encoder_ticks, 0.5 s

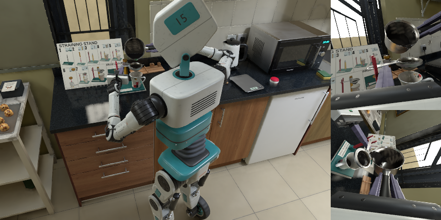R joints 71 65 -58 120 -133 49 -23, 613 -221 1182, 89 31 -34, 42 -28 86, 26. L joints 36 10 -33 85 -119 21 -31, 673 -48 1072, 71 -70 3, -70 -71 0, 0. Torso joints 397. Base. Camera -581 708 1850, 58 -53 -62, -66 -75 3
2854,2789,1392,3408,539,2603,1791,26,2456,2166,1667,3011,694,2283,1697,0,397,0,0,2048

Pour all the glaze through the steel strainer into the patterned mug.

2848,2794,1395,3413,531,2595,1800,1,2453,2158,1685,3025,650,2323,1729,0,397,0,0,2048
